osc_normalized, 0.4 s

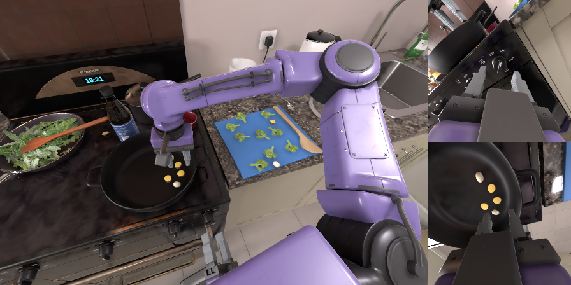R 429 -72 1013, 1 0 -100, -29 -96 -1, 37. L 238 -90 848, 99 -17 0, -11 -63 -77, 56. Base. Head -26 50. Camera 120 -33 1445, 58 -28 -77, -44 -90 0

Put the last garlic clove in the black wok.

[-0.167, -0.522, 0.022, 0.013, 0.002, -0.014, 0.21, 0.000, 0.000, 0.000, 0.000, 0.000, 0.000, -0.19, 0.000, 0.000, 0.000, 0.000, 0.000]
